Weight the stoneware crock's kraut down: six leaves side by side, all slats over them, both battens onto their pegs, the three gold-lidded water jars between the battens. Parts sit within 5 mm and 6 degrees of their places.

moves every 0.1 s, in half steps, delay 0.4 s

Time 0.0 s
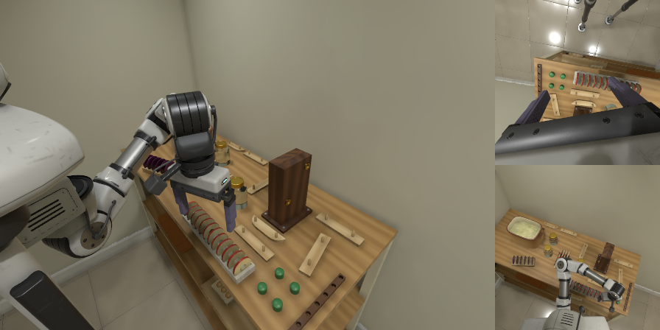C532 R474590339500600500412500547110e435559417

hold
R500494500
R500482500e500482500
R500464500e500464500
R500450500e500452500
R500446500e500450497
R500450500e500452497
R500456500e500456500
R500458500e500458500
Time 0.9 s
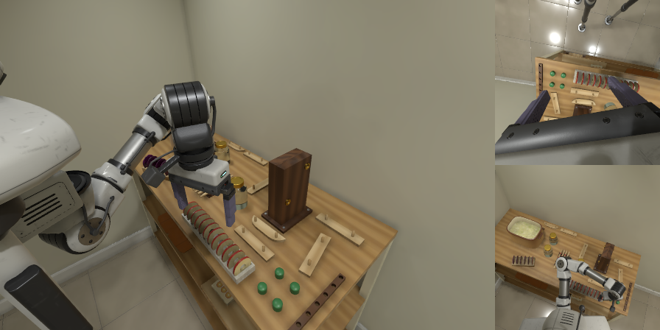C532 R474585339500600500412500547110e435555416

R500460500e500458500
R500470500e500462503
hold
hold
hold
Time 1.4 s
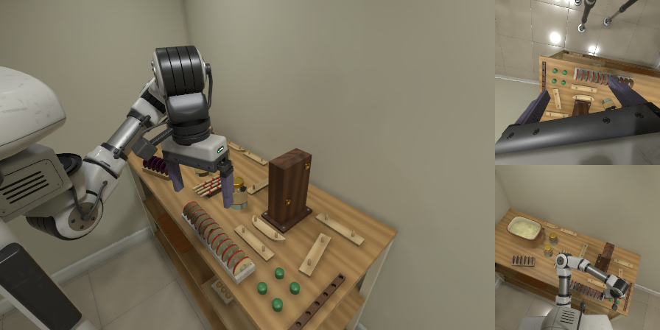C532 R474573339500600500412500547110e435543416

hold
hold
hold
B502502500
B508507500
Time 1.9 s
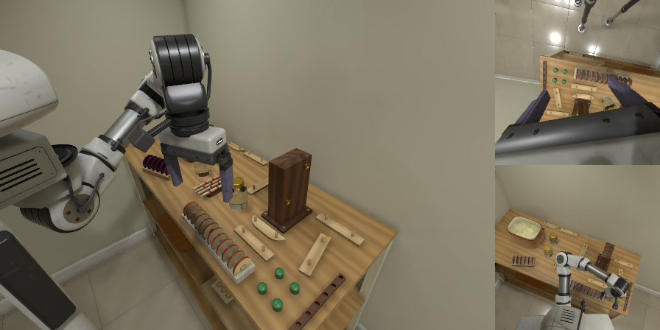C532 R474570339500600500412500547110e435539417

B515514500
B523521501
B530528501
B536533501
B540538501
B544541501
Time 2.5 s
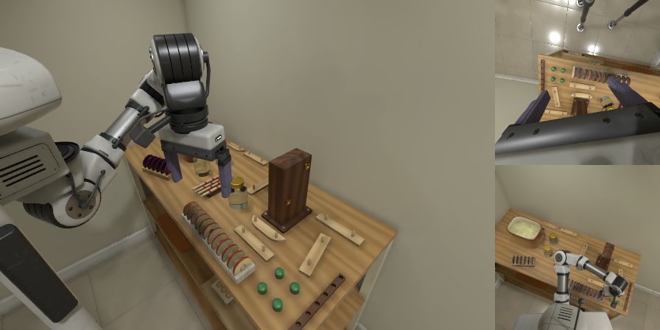C532 R472570346500600500412500547110e433539423

B546543501
B548544501
B548544502
B547543501
B544541501
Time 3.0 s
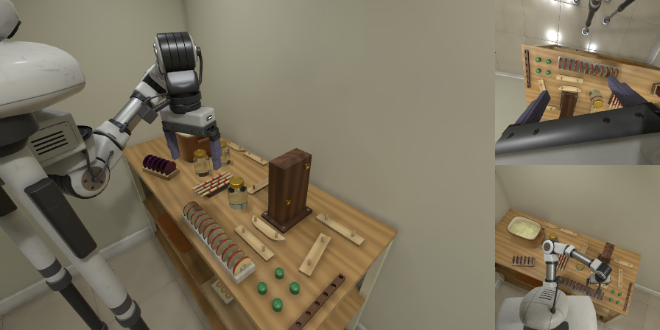C532 R464570373500600500411500546110e425539450

B540538501
B535533501
B530527501
B523521501
B516515501
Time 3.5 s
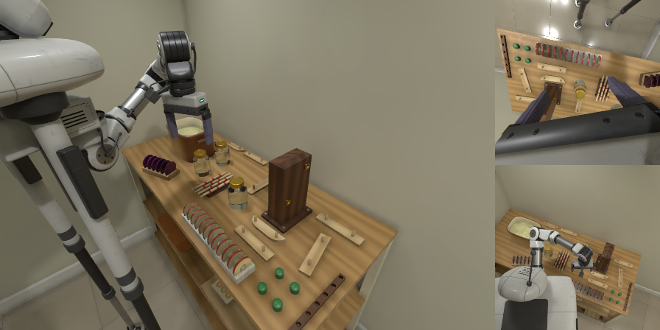C532 R456570403500600500411500546110e417539480

B508508500
hold
hold
hold
hold
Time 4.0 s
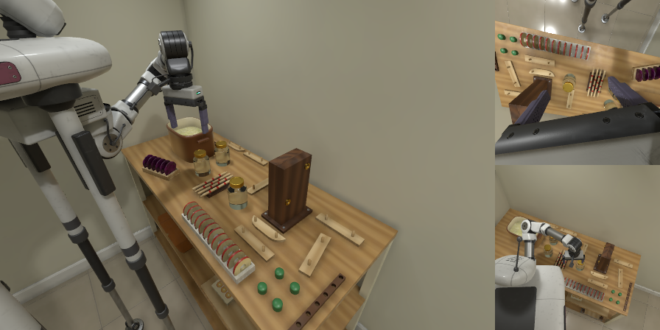C532 R452570418500600499411501546110e412539494

hold
hold
R500496500
R497478503
R491462510
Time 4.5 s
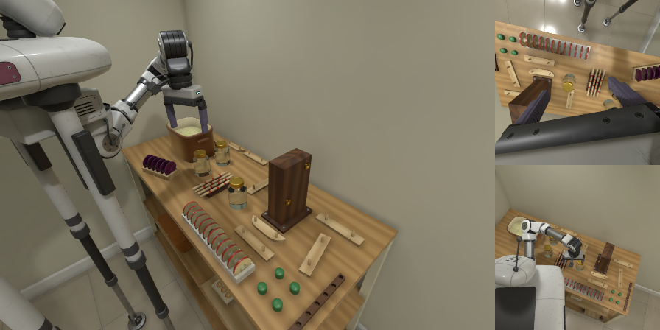C532 R452570417500600500411500546110e412539494

R468460535501494501500
R441476565502486504500
R419498588503476506500
R411518597505470507494e359516544
R407534599507462510500e342514534
R407542599509456511489e334516519
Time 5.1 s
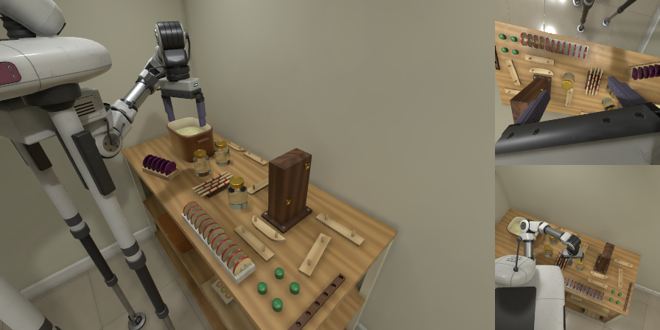C532 R449564420500600500411500545110e409537495

R408548597512452511500e332518503
R409552599513450512496e318498474
R409554596515448511500e314480443
R411556594517446511497e333488434
R412560593519444509500e357490423
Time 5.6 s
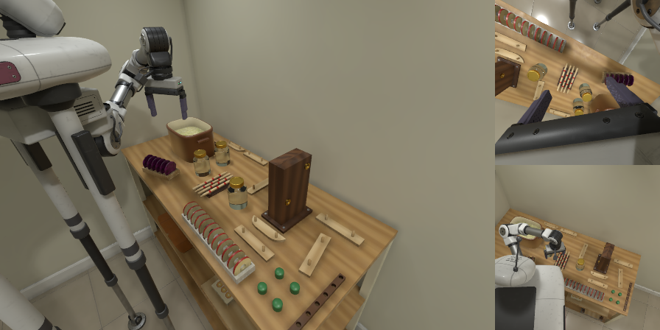C532 R428569444494600504402493518099e376542505

R415562593519444509500e376500425
R415564593520446508500e397512432
R416568589521448506500e415508430
R418572590523450505500e429496427
R419576588523452505500e443500437
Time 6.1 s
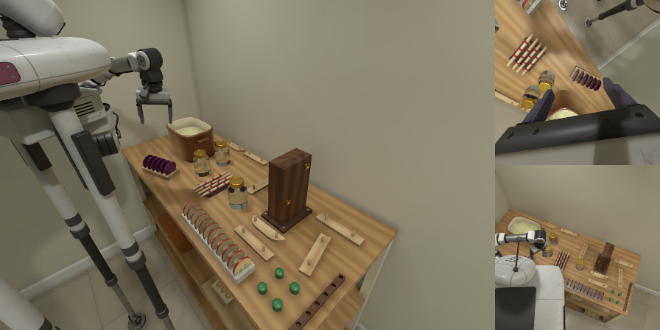C532 R406583468482598511405485472092e333542493

R422580586523456505500
R426584584521462503500
R430590579520468502500
R434594575517474502500
R445598563511484502500
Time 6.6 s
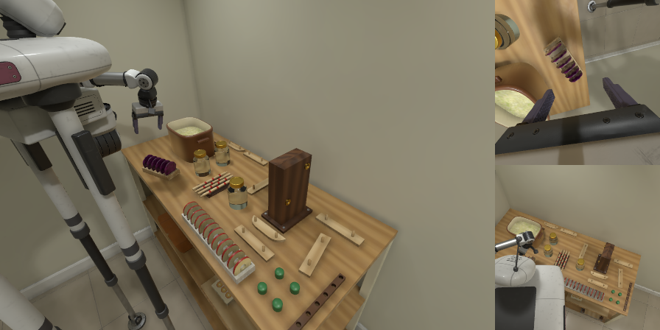C532 R383602492469594517431490429092e310544474

R457598553506492500500
R475586534
R487568520
R498546509
R500530503
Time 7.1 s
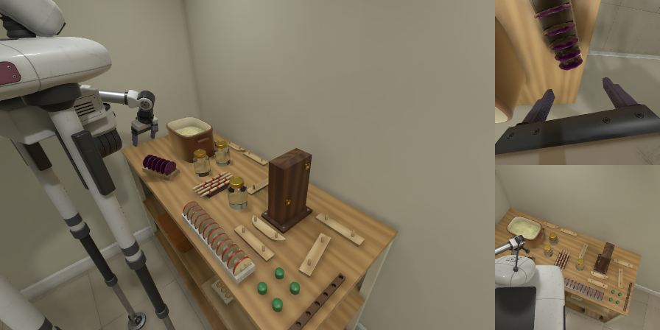C532 R367625510463591521449499414092e303554471

R501518501
R501510501
R501506501
hold
hold
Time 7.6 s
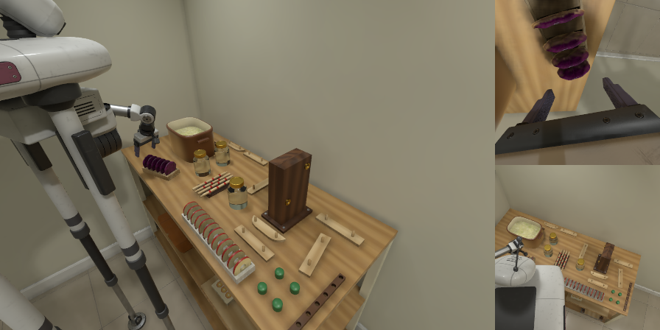C532 R364638514464591521449500414092e303559473

hold
R501520501e500518506
R502542504e502532513
R502560504501500501500
R502562504
R501550501
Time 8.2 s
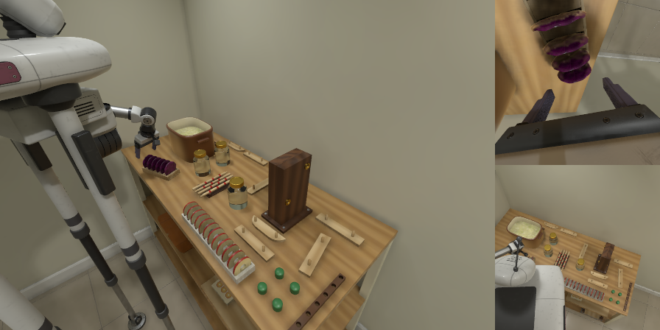C532 R364640514464591521449500414092e303560473

R500532500501502499497
R500516500
hold
hold
R499500501
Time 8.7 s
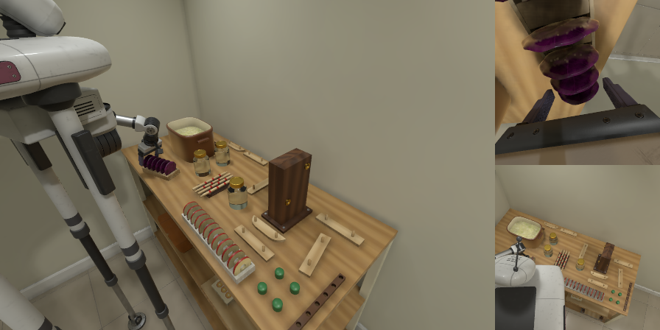C532 R365652515463590522449500414092e304568477

R499500501500500500497
hold
R500500500500500500497
hold
R500500500500500500497
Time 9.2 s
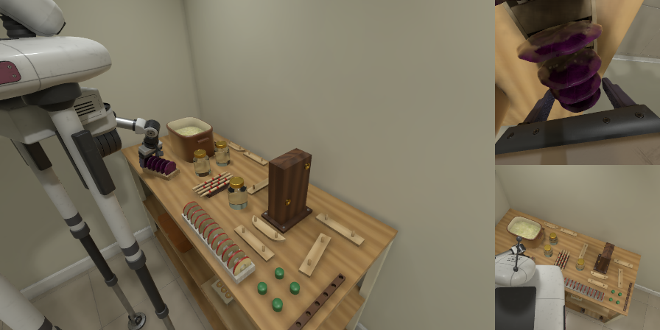C532 R364654515464591523449501414086e304569477

hold
R500500500500500500497
hold
R500496500500500500497
R501480499500500500497
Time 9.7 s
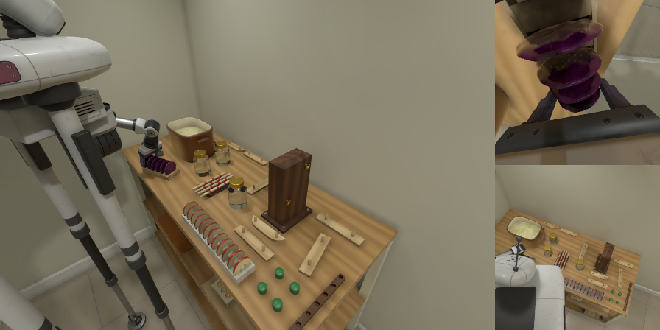C532 R364654515464591523449501414080e304569477

R500458500
R503434506499498499497e495468487
R511418515498496496500
R524406533498492490497
R535398554497488486500
R548400572496482480500
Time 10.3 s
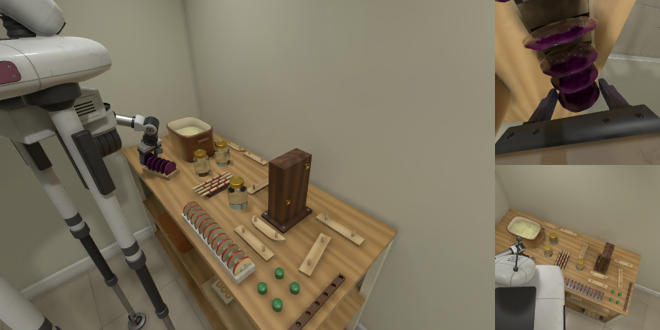C532 R364649515464591523449501414077e304567476

R556408581495480476497
R560418588493478475500
R564424593492476473500e550502554
R567434599490476475500
R568444603492476476500
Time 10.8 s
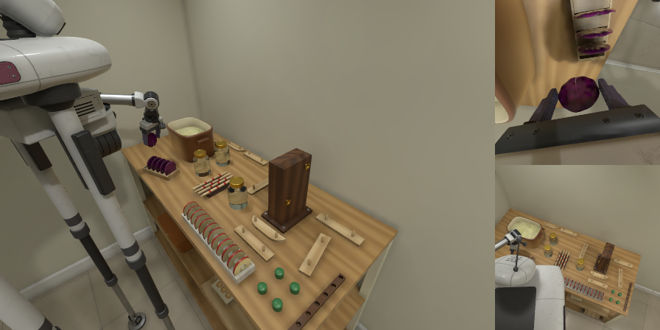C532 R373625526473595517458504409076e307558477

R570462607492480479500
R570482607492482482500
R559520595494486486500
R546552577497490492500
R526568546
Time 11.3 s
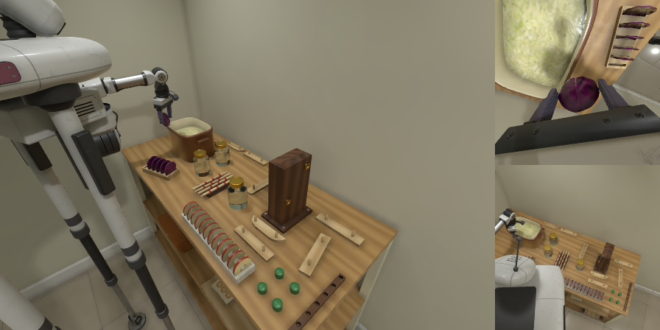C532 R391607553493600504480502402076e325558494

R512564522
R502548507
R500530503503500500500
R497518500
R499512499
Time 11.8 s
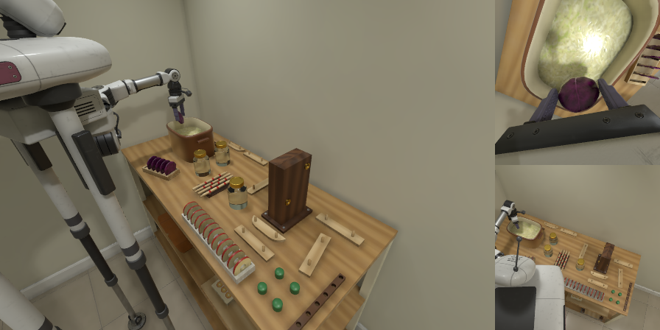C532 R401616569500600499487499401076e339564503

hold
hold
hold
R493514507
R486530515
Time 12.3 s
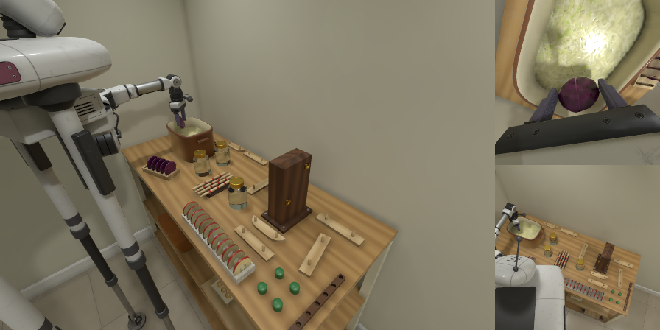C532 R401622569500600500487500401076e339567504

R484542515499502499500
R485540508
R478536504500500500500
R469530504
R469532504
R476536502
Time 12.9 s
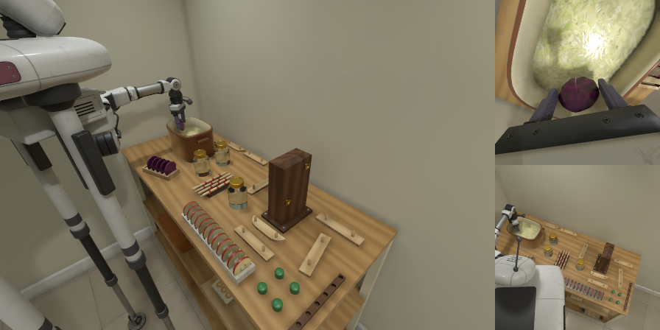C532 R399628572500600500486500401076e338571504

R487528502
R492518500500500500509
R497510500
hold
hold
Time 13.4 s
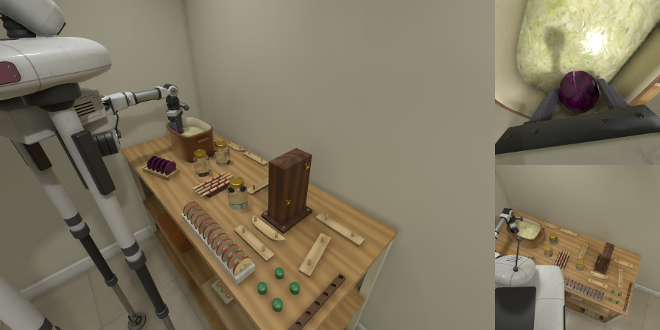C532 R393635572500600500486500401076e335574503

hold
hold
R500478500
R500456500
R500438500
R498432496
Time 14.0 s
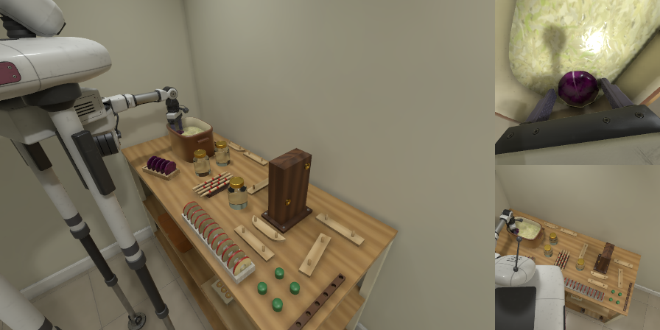C532 R392638572500600500486500401085e335575502

R494418483502504504500
R486408462505510510504
R476424426508516515500
R466452395509520519507e431460448
R458488380509524522500e427470441
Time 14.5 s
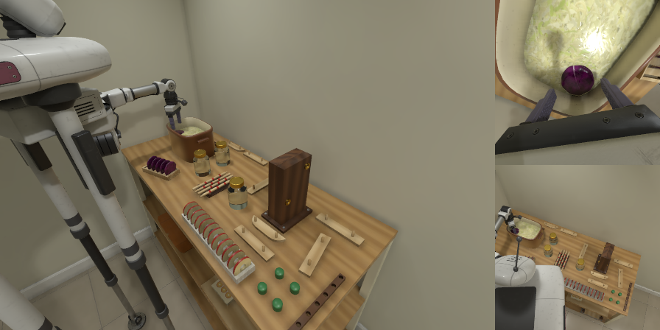C532 R392625572500600500486500401085e335570502

R458512377508526527500e432476441
R458534377508526529500
R459546379508524529500
R460556384505522527500
R463564390502520524500
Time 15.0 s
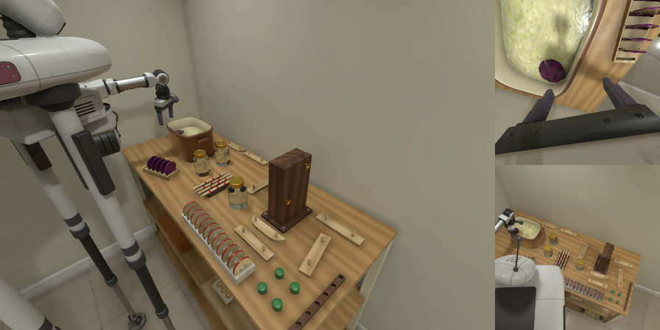C532 R383613547484598511468505405092e319557489

R469570401502516518500
R474568416500510511500
R483562441500504506500
R490552464
R496540483
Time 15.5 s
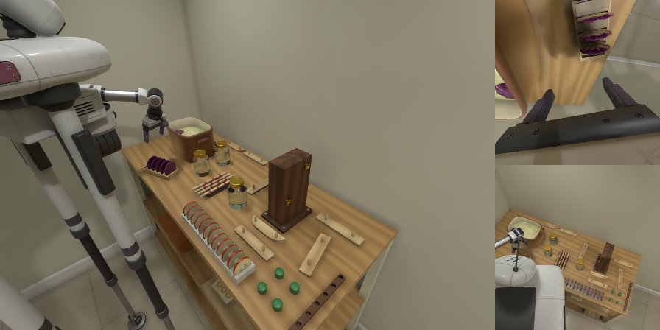C532 R374625522467592520451502413092e310554480

R500526494
R500516500
R500510500
Re497510500
hold
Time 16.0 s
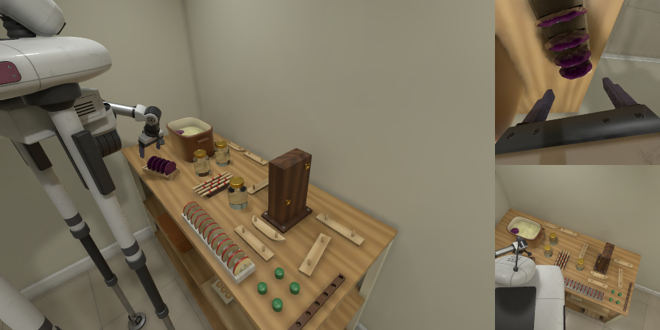C532 R371639511464591522449501414092e307559478

hold
R499520501
R499544501499500501500
R500560500
R503560500
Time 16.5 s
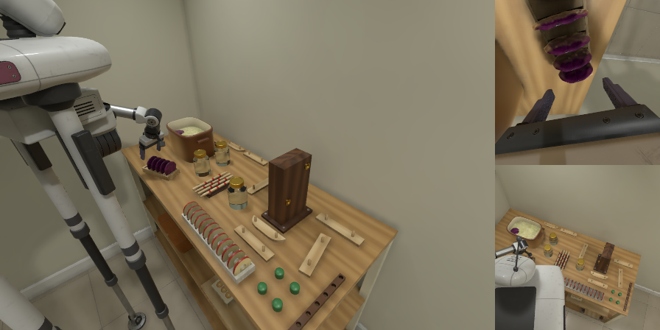C532 R371640510464591522449501414092e307561479

R503548500
R500532500500500500497
R500516500
R500506500
hold
